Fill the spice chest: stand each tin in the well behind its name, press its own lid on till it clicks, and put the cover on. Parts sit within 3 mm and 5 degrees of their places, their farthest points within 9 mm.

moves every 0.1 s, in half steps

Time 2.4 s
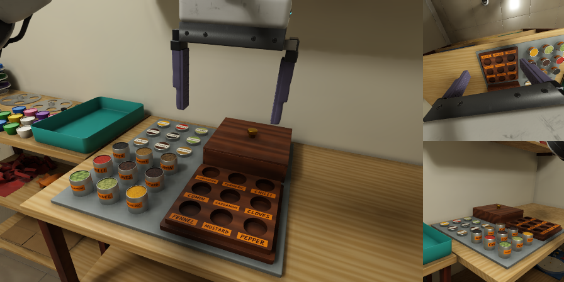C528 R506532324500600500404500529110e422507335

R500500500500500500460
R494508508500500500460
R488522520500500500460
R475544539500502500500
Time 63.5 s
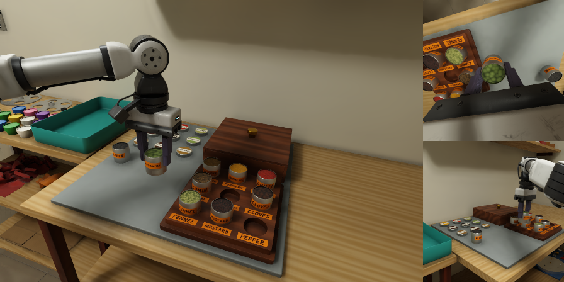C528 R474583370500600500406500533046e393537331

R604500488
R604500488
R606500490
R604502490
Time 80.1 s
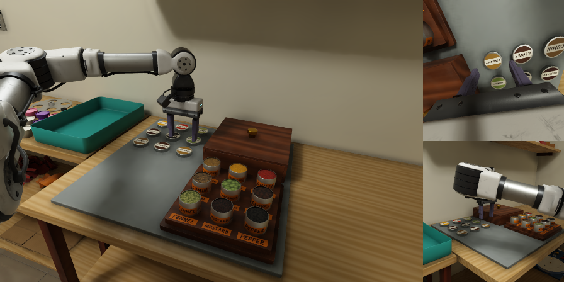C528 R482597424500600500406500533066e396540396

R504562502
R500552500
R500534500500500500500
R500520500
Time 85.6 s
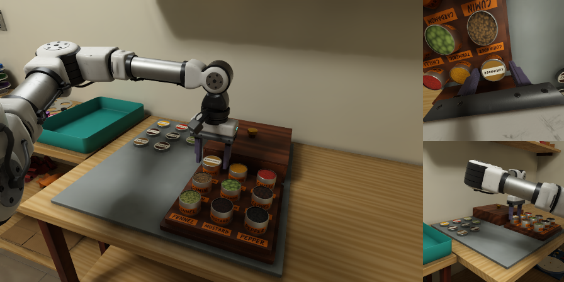C528 R504596390500600500406500533065e415536400

R500482502
R498466508
R489466534500496498500
R483476562500490500500
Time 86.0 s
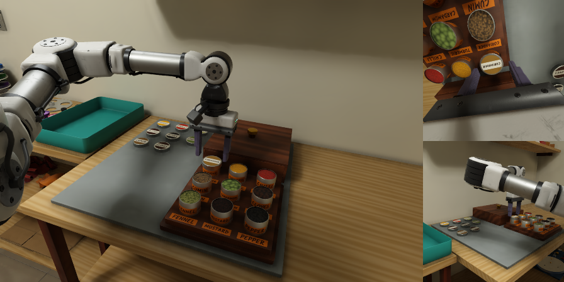C528 R504592391500600500406500533065e413534399

R478486584500488500500
R476496593500488500500
R474500595500488500500
R472502595500488500500
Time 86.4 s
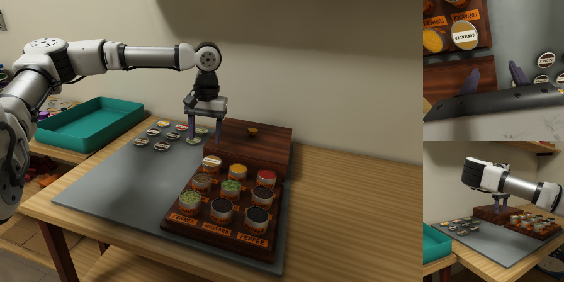C528 R498589412500600500403500523065e409535398

R474504597500488500500
R474508597500488500500
R476518593500488500500
R476528587502488500500
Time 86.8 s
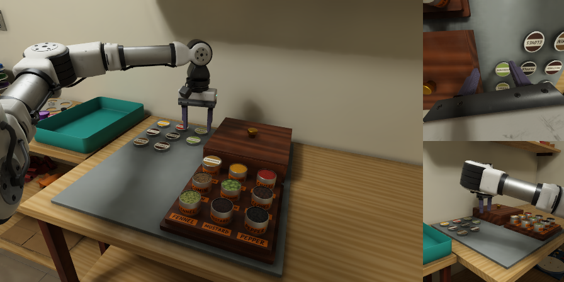C528 R491591433500600499401500514065e408538399

R485546564502488500500
R491560538502488500500
R496552516502488500500
R498536504502490500500
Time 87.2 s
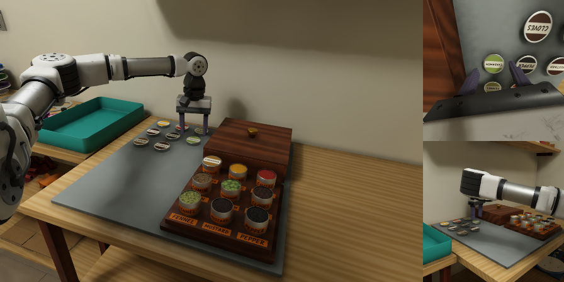C528 R489602443500600500400500505065e409543400

R500518500500494500500
hold
hold
hold
hold
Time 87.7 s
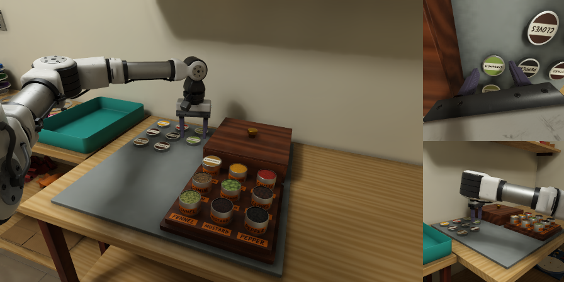C528 R489604443500600500400500503065e409544400

R500512500
R500522500
R500524500
R500520500
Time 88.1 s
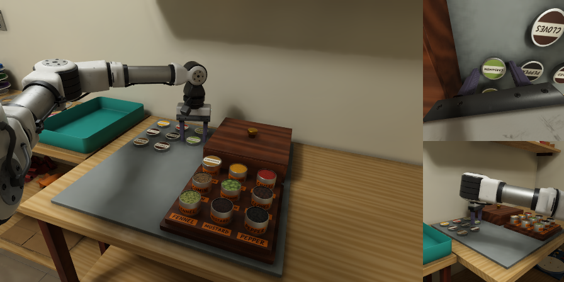C528 R489608443500600500400500503065e409546400

hold
R500504500
R500500500500500500470
hold
hold
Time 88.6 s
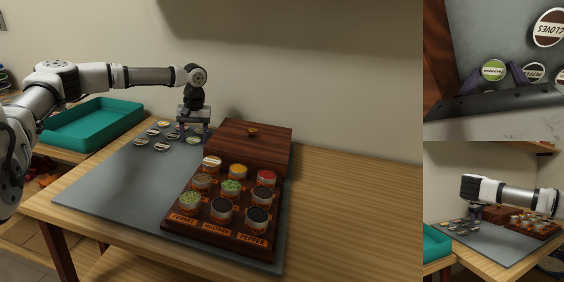C528 R489609443500600500400500503059e409547400

hold
hold
hold
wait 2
R500480498
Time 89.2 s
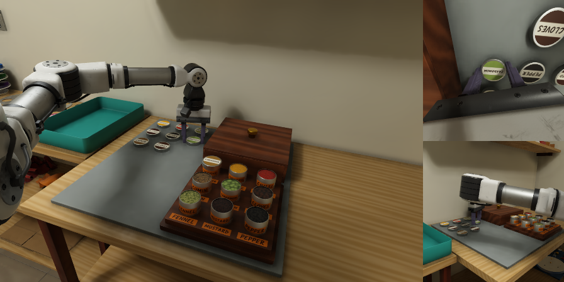C528 R489609443500600500400500503051e409547400

R502456490
R509434468
R517426444
R526436423
